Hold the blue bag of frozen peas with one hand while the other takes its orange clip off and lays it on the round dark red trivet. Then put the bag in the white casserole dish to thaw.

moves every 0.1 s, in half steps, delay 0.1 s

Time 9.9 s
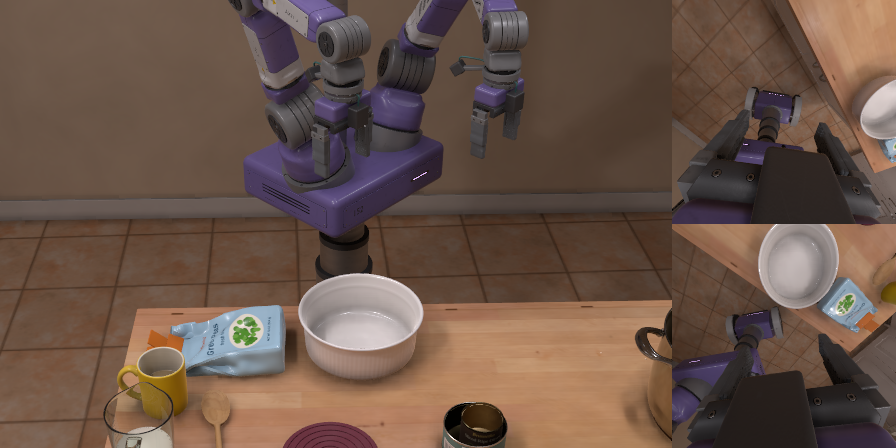C533 R506709627500600500431500428094e465648690 L580719664500600500431500428094e569655738

hold
R496502498500504500500
R492508494500510500500
R486512491498518500500
R479516487498524500500
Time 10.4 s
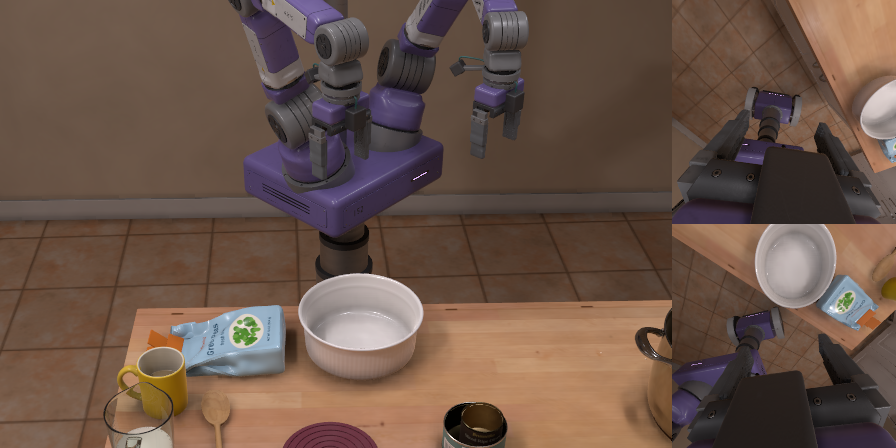C533 R505710627500600500427500431094e465648690 L579719664500600500431500428094e569655738

R473520483498530500500
R471524481498534502500
R469524479498538502500
R469524479496538502500
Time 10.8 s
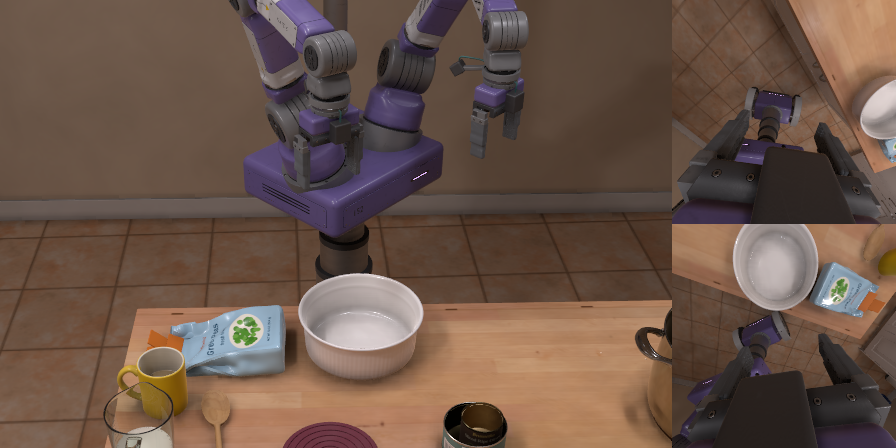C533 R499714623499600498413498450094e465648689 L579719664500600500431500428094e569655738

R469524479496536500500
R467524479496538500500
R469526479498538502500
R469526481498536502500
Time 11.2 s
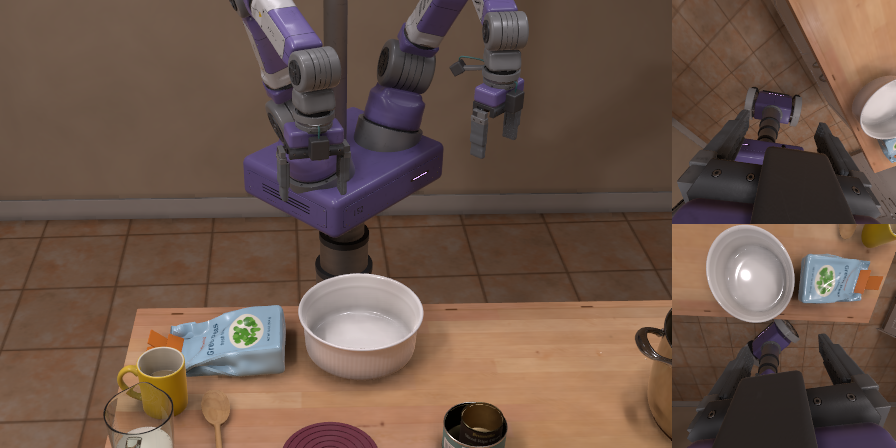C533 R492720618497600496403497478094e465648688 L579719664500600500431500428094e569655738

R469524479496536500500
R467524479496538500500
R469524481498538502500
R469524479498538502500
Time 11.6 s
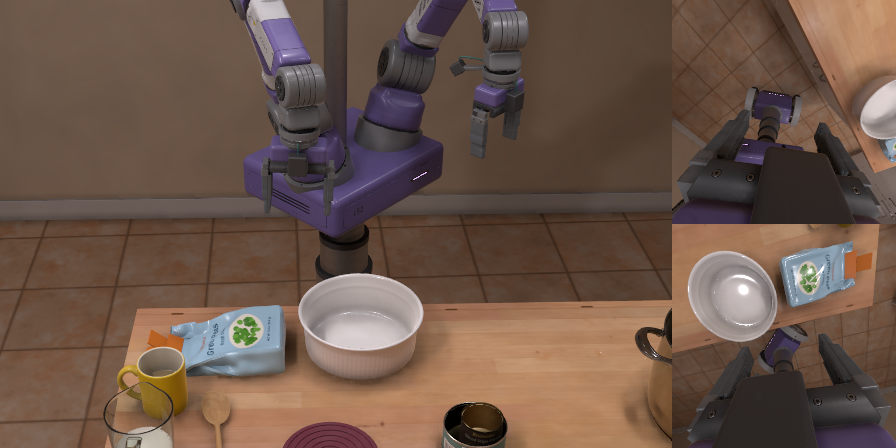C533 R485725614496600495400496506094e465649686 L579719664500600500431500428094e569655738

R469524479496536500500
R467524479496536500500
R467526481498538502500
R469526479498536502500
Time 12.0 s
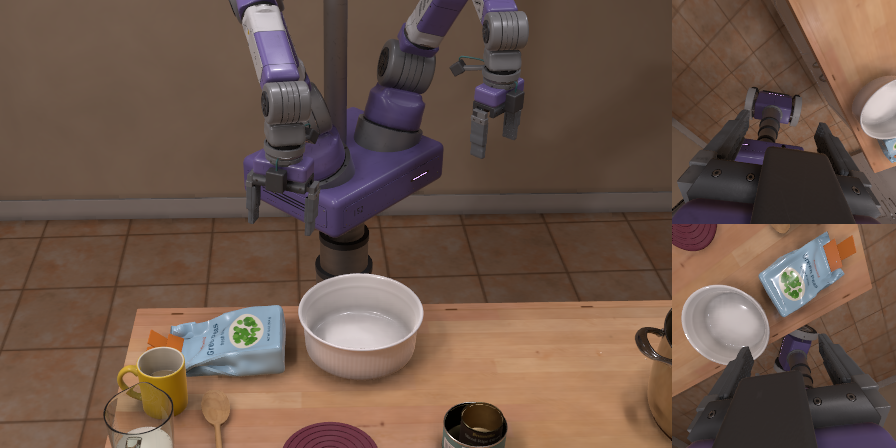C533 R478731609494600495406496534094e466650682 L579719664500600500431500428094e569655738

R469524479496536502500
R469524481496538500500
R469524481496538500500
R467524481498536502500
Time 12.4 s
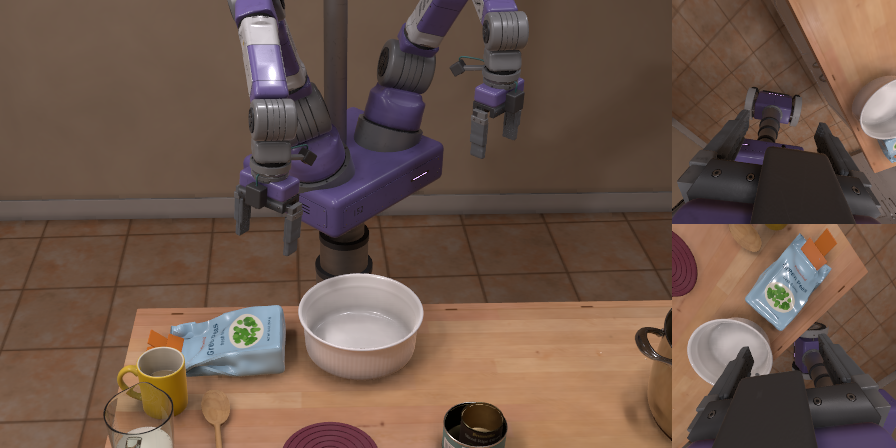C533 R472736605491600495420496559094e467651678 L579719664500600500431500428094e569655738

R469524479498536502500
R469526479496538500500
R469526481496538500500
R469524481498536502500
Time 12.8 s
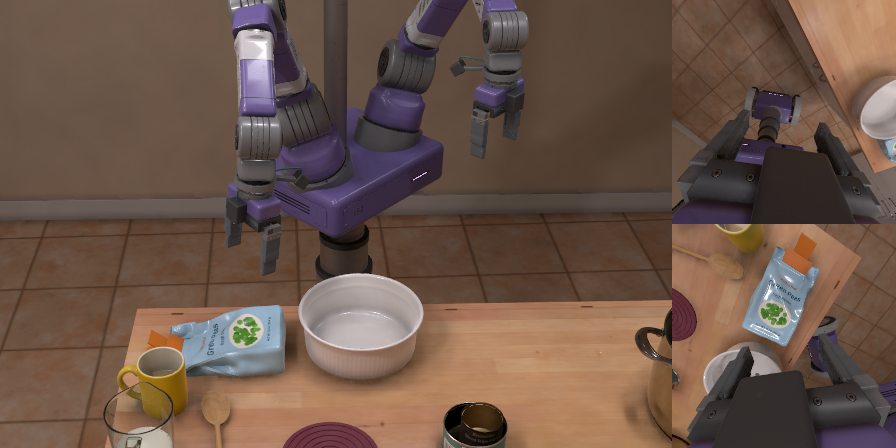C533 R465742601489599496440497580094e468653672 L580719664500600500431500428094e569655738

R467524481498536502500
R469524479496538500500
R469524481496538500500
R469524481496536502500
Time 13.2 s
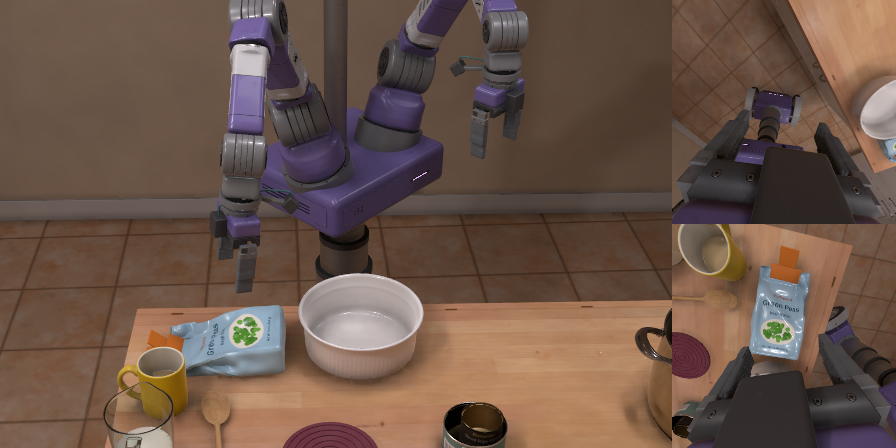C533 R458747596488599497465498594094e469657666 L580719664500600500431500428094e569655738

R469536481498536502500
R469554481498534500500
R473568485498526500500
R482574493498514502500
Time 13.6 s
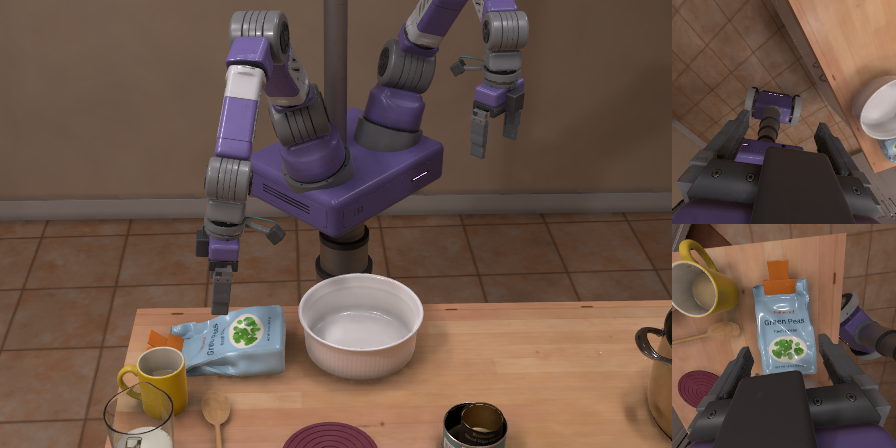C533 R451757592487599499491499600094e470662659 L580719664500600500431500428094e569655738

R492566498
R496552500
R498530500
R500512500
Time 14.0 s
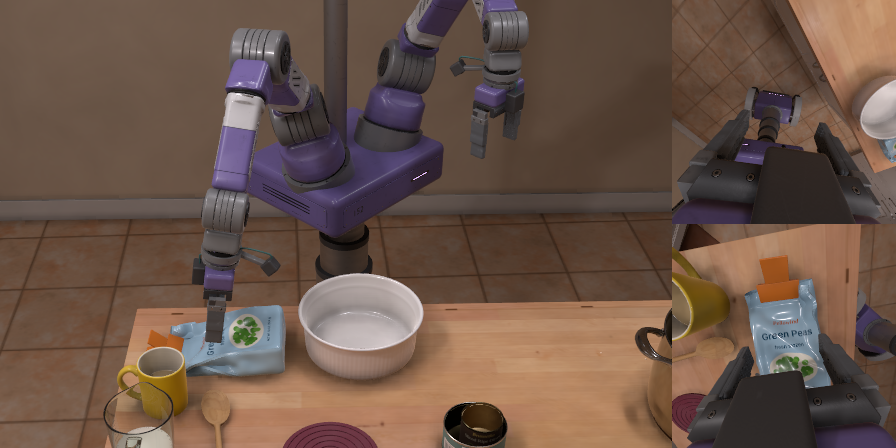C533 R449770592486599500494500600094e470668652 L580719664500600500431500428094e569655738

hold
hold
R500502500
R498514500
R498530500
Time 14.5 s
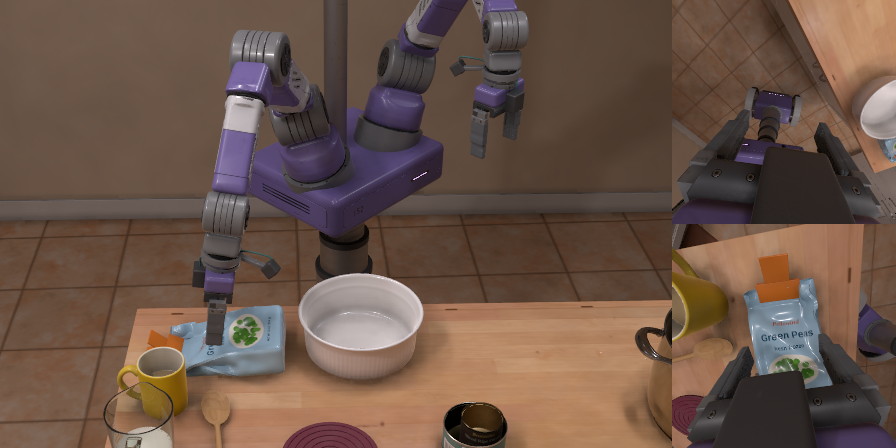C533 R449771592486599499494500600094e470668651 L580719664500600500431500428094e569655738

R496544500
R496548498
R498544500
R498534500500500500490
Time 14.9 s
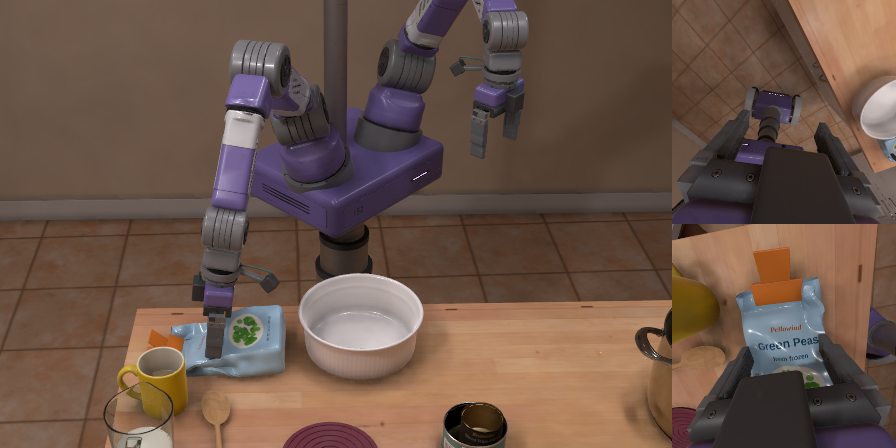C533 R448779592486599499494500600094e470672647 L579719664500600500431500428094e569655738

R498524500500500500490
R498518500500500500490
R500514500500500500490
R500510500500500500490
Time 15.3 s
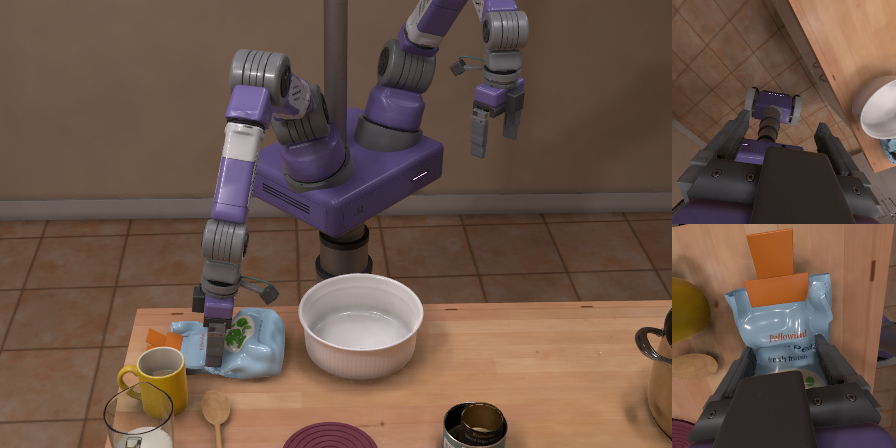C533 R448784592486599499494500600084e470675645 L580719664500600500431500428094e569655738

R500510500500500498490
R500510500500500498490
R500510500498500500490
R502510500498500500490
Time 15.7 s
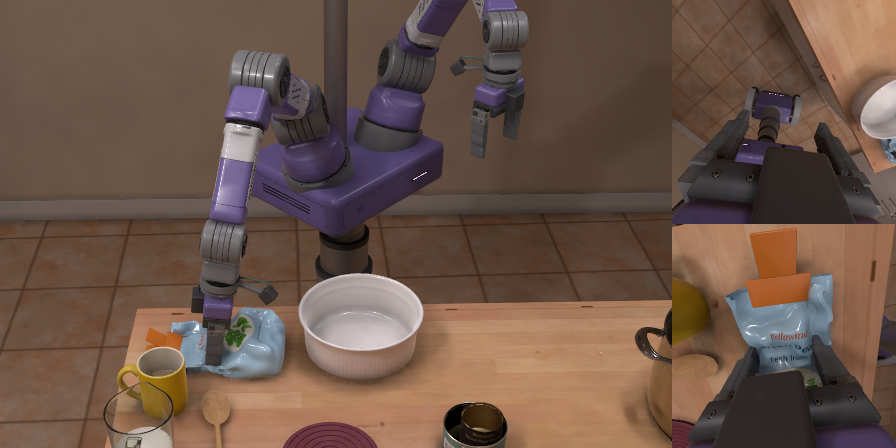C533 R448784592486599500494499600074e470676645 L580719664500600500431500428094e569655738

R502510500500500500490
R502510500500500500490
R502510500498500500490
R500510500498500500490
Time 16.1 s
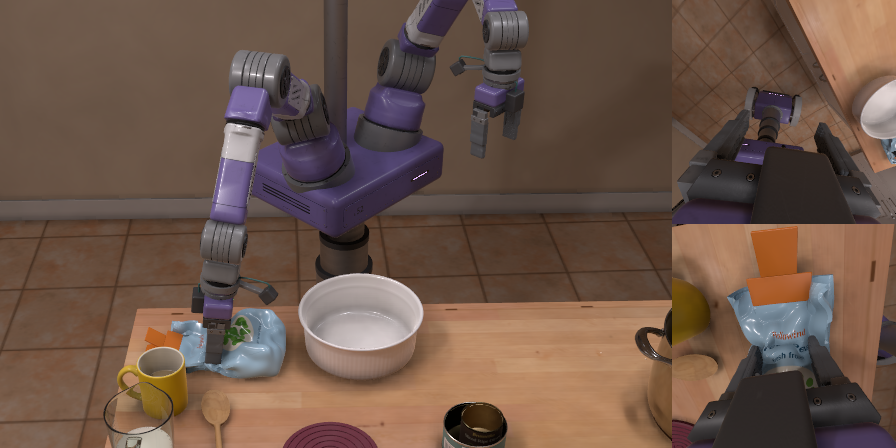C533 R448784592486599500494499600065e470676645 L580719664500600500431500428094e569655738

R500510500498500500490
hold
R502510500500500500490
R502510500500500500490
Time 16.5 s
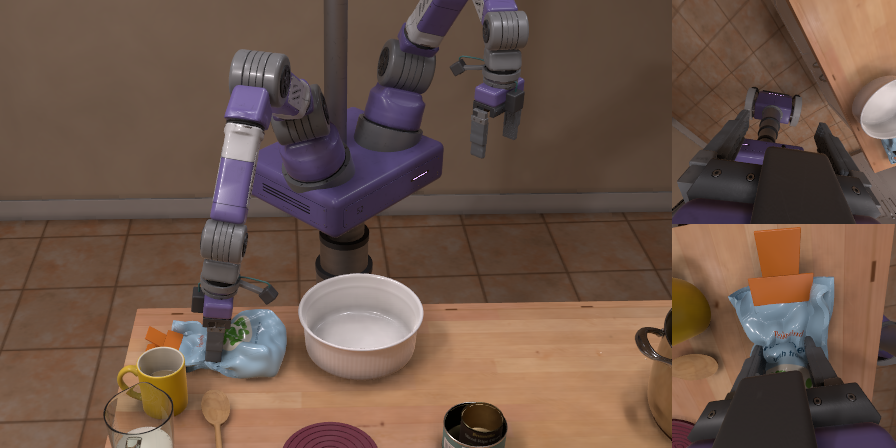C533 R448784592486599499494500600055e470675645 L580719664500600500431500428094e569655738

R502510500498500500490
R500512500498500500490
R500512500500500500490
R500512500500500500490
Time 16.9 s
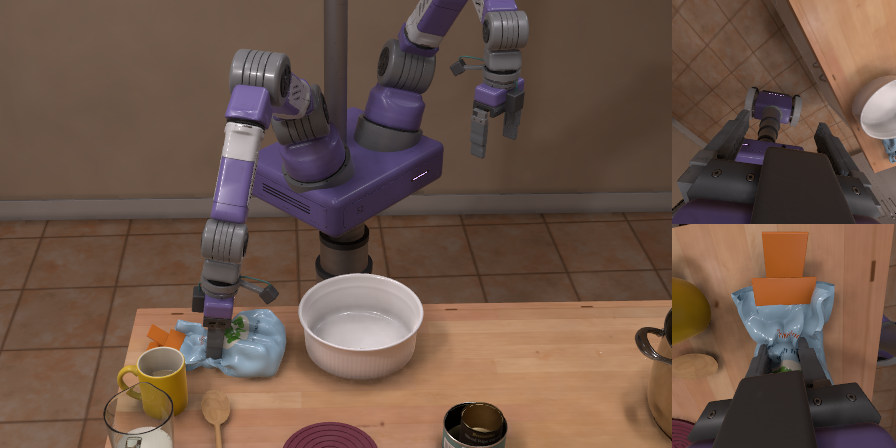C533 R448784592486599499494500600039e470675645 L580719664500600500431500428094e569655738

R502512500500500498490
R502512500500500498490
R502512500500500500490
R502512500500500500490
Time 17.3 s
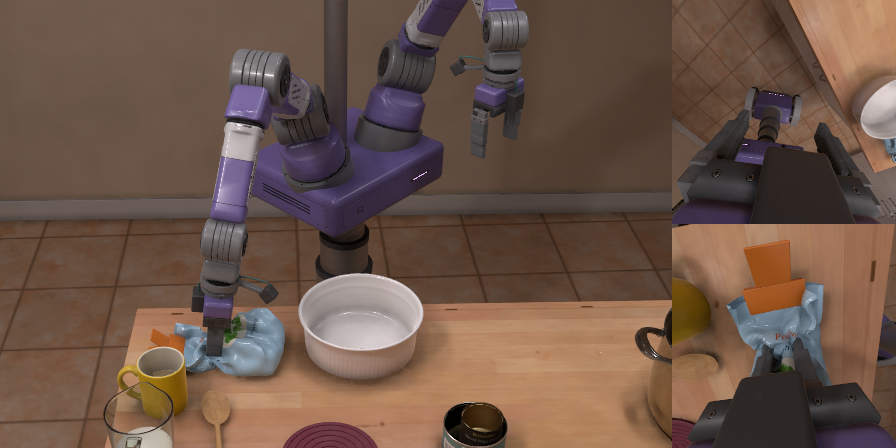C533 R448784592486599499494500600027e470675645 L580719664500600500431500428094e569655738

R500514500500500500490
R500516500500500498490
R502516500502500498490
R502514500502500500490
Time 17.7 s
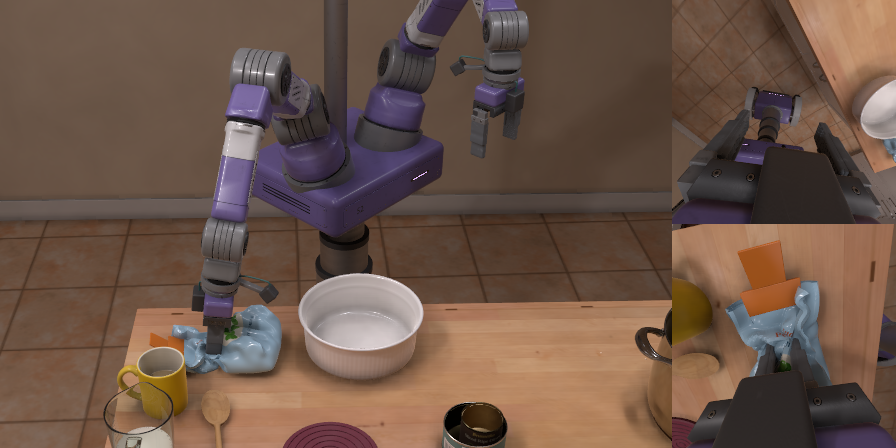C533 R448784592486599498494501600021e470675645 L580719664500600500431500428094e569655738

R502516500502500500490
R502516502500500500490
R500514502500500498491
hold
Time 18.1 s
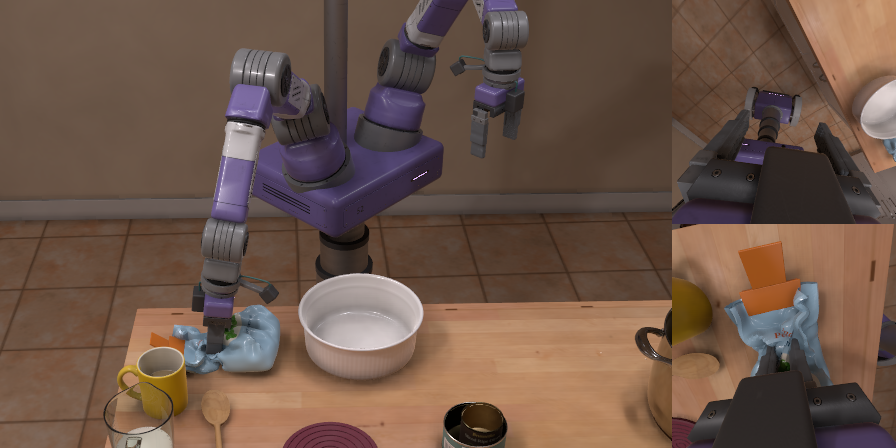C533 R448784592486599499494501600018e470675645 L580719664500600500431500428094e569655738

R500516500502500500500
hold
hold
R500504500 L500502496500502500500
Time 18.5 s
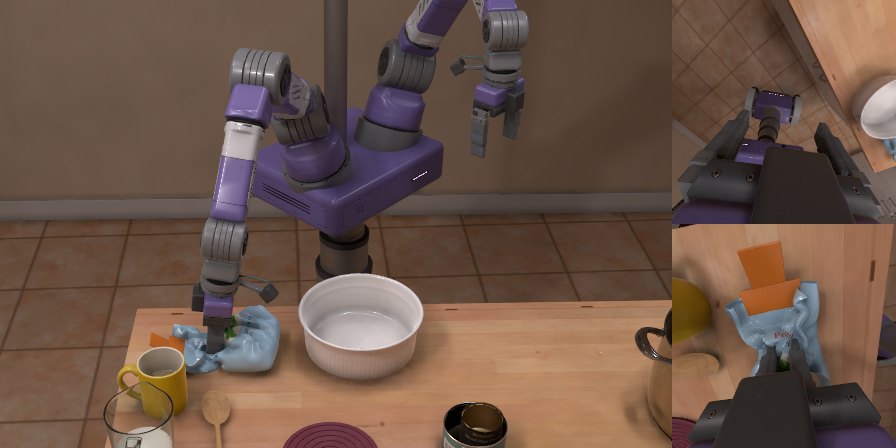C533 R448784592486599499494500600018e470675645 L580719664500600500431500428094e569655738

R500490500 L500502496498504498500
R500472500 L502504498496508498500
R500450502 L504504500494510496500
R500426502e493464534 L506506502492512496500
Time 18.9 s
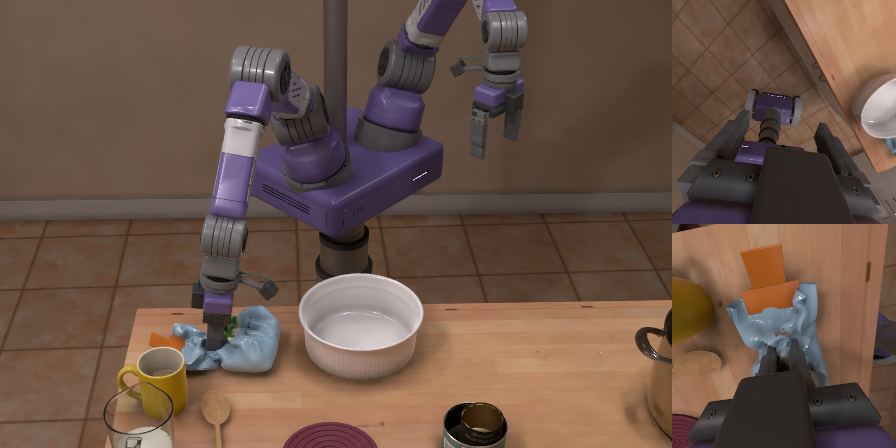C533 R448781592486599500494500600017e470673647 L580720664501600498429499430094e570654739

R502412500498500502500e494460540 L506506500492514496500
R506402500498498508500 L506506498492514496500
R514394499499496516500 L506506498492516496500
R520392501499494524500 L508506500492516494500
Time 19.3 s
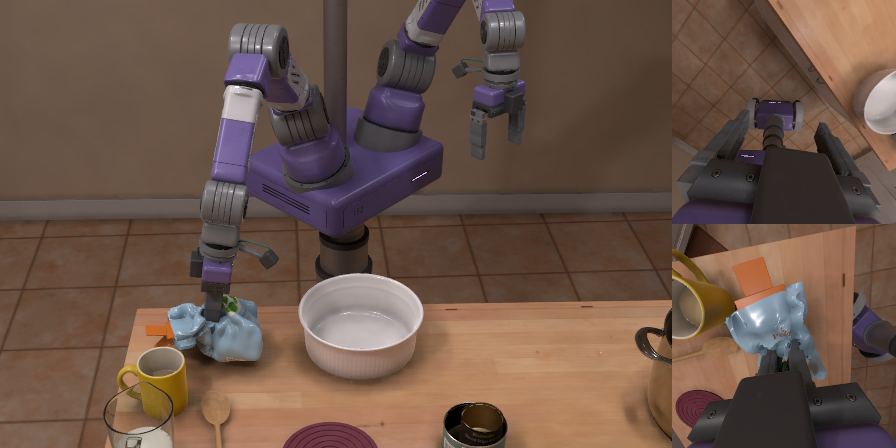C533 R449763592483599498494501600017e470665655 L581721663503600492422498437094e570653742

R524394503497492528500 L508506500490514494500
R530402503495490532500 L506506500490514496500
R540410502495486534500 L506506500492516496500
R560424503495480530500 L506506498492516496500
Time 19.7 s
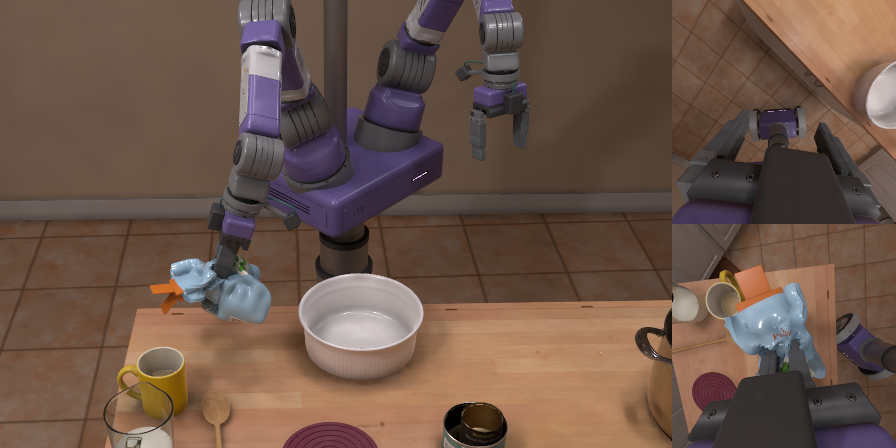C533 R454740592464593494488501599017e473657665 L582722663505599485415496447094e571652746

R580442504497474522500 L506508498492514496500
R594466506497468514500 L506506500492514494500
R604486505498464508500 L506506500492516494500
R608496505498464504500 L504506500490516496500
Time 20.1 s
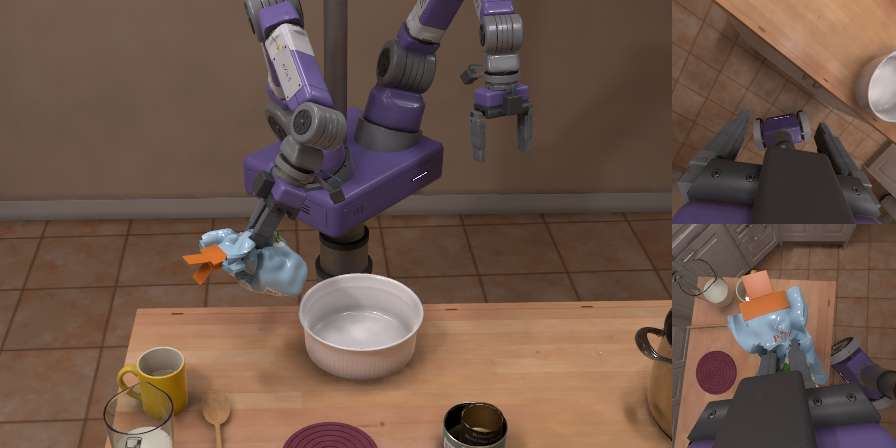C533 R470727593451585483469501595017e476653670 L584724663507597478410497457094e572651749

R610500505498464502500 L506506500490514496500
R610500507498464500500 L506506500492514496500
R608500507498464500500 L506506500492514496500
R608500507498462502500 L506506498492514494500
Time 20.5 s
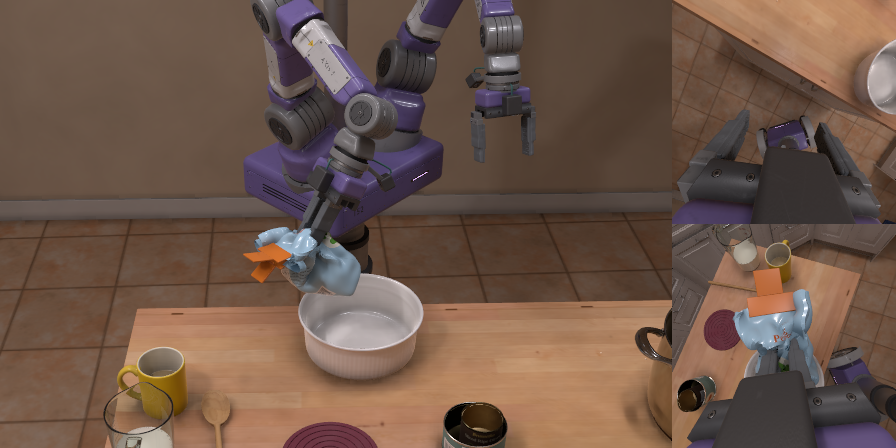C533 R494727594456584468444502583017e480652671 L585725663507595471405497468094e573651752

R610498505498462502500 L506506498492516494500
R610498507498464502500 L504504500492516496500
R610498507498464502500 L504506500492514496500
R610500507498464500500 L506506500492514496500
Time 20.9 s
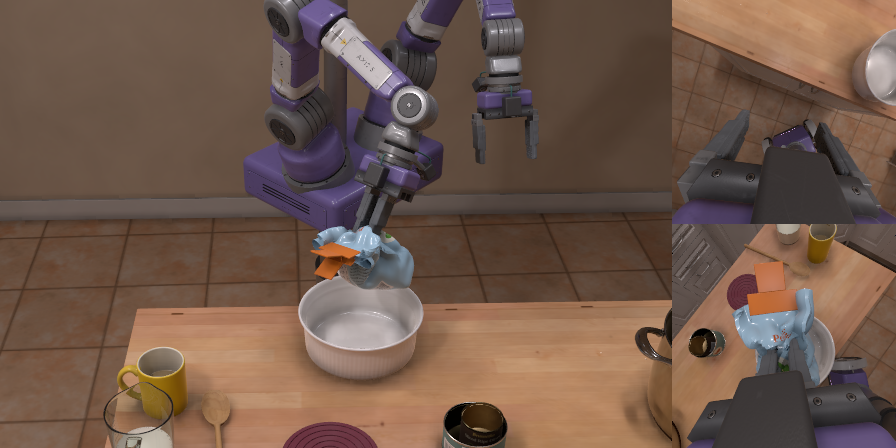C533 R518727596465583456423501564017e487653670 L586726662506593464402499480094e574650755

R610500507498464500500 L504506500492514496500
R611498509498464502500 L504504500492512496500
R611502509498462502500 L502502500494510498500
R607520509498464500500 L502502500496506498500
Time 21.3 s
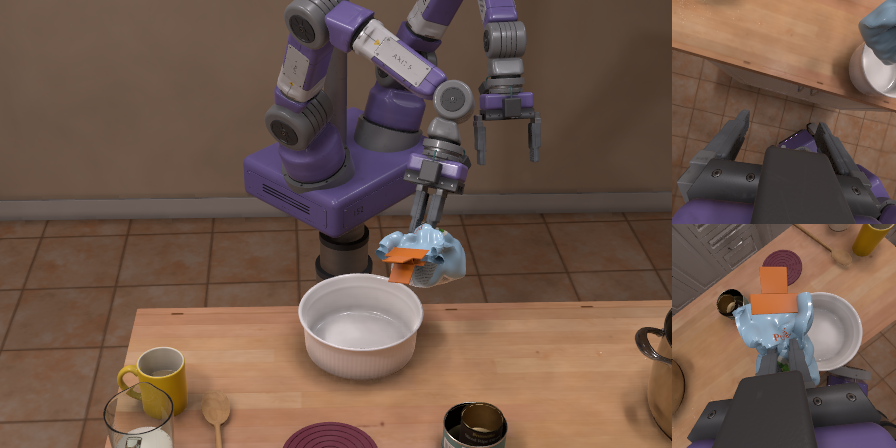C533 R543727598477582447409501541017e497655668 L587727662505590458400501490094e575650758

R596538508498466500500e543522480 L502502500498504498500
R574554505498474500500
R548562504498482500500
R530558505500486500500
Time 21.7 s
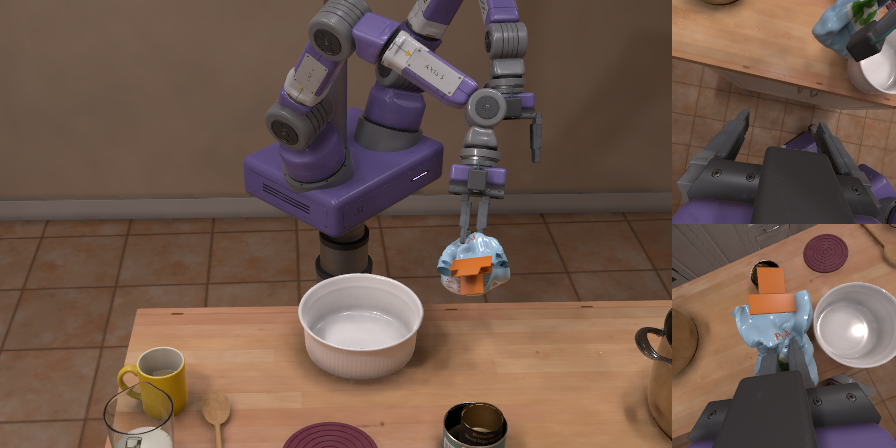C533 R563734599490581443402500518016e507660665 L587728662504590456400502494094e575650758

R518548503500490500500
R510534500
R506520500500498500500
R502508500500498500493
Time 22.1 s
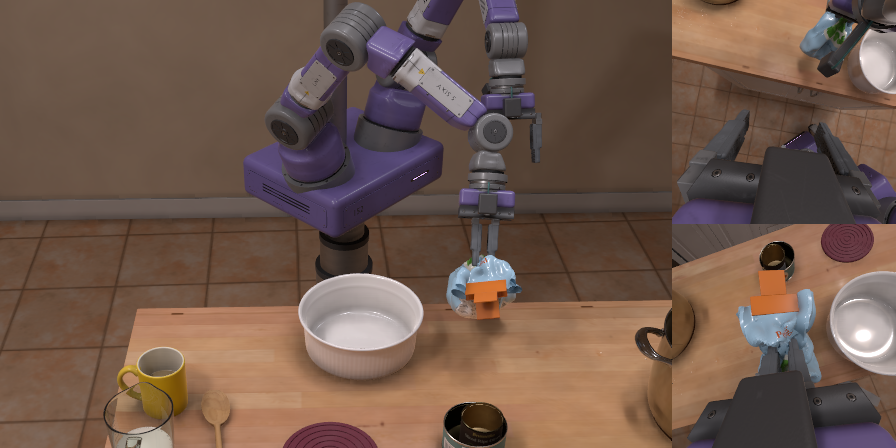C533 R568745600494581442401500511015e512663662 L587728662504590456400502494094e575650758

R498500502498498500493
R498498502498500500493
R500498502
R502500500500500500494
